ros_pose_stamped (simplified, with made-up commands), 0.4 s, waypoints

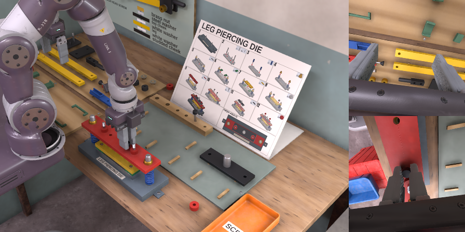R 276 -262 113, -1 0 -100, 100 -1 -1, 14. L 371 217 157, 1 0 -100, 0 100 0, 94. Base. Camera -305 -1026 934, 56 56 -61, 70 -71 0
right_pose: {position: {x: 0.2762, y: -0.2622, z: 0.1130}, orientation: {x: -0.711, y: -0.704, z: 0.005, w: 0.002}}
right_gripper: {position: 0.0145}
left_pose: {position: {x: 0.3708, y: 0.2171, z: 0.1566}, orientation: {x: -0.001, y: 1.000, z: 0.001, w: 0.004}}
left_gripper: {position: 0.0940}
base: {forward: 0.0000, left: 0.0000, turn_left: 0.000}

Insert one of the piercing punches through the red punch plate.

right_pose: {position: {x: 0.2762, y: -0.2614, z: 0.1048}, orientation: {x: -0.711, y: -0.704, z: 0.005, w: 0.002}}
right_gripper: {position: 0.0000}
left_pose: {position: {x: 0.3707, y: 0.2172, z: 0.1566}, orientation: {x: 0.000, y: 1.000, z: 0.000, w: -0.001}}
base: {forward: 0.0000, left: -0.0001, turn_left: 0.000}
